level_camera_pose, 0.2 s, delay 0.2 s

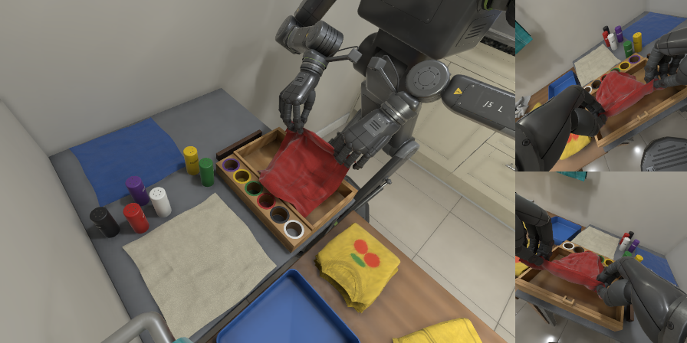R 155 470 534, 16 94 -31, -76 -8 -65, 0, tips 14 50 121, 23 57 125, 4 58 125, -13 52 122, -28 54 109. L 245 458 431, -5 98 18, 81 -7 59, 0, tips 15 -47 121, 17 -59 126, 4 -54 124, -12 -51 122, -28 -53 109. Base. Camera 608, 6 78 62, 100 -8 0
R539618383516594469424492435000t500500500i500500500m500500500r500500500l500500500 L561614358495598518581493559000t500500500i500500500m500500500r500500500l500500500 B500500500

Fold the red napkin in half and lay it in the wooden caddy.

R539617383516594469424492436000t504520488i497483492m501491496 Lt504479489i503520492m501505498r500499500
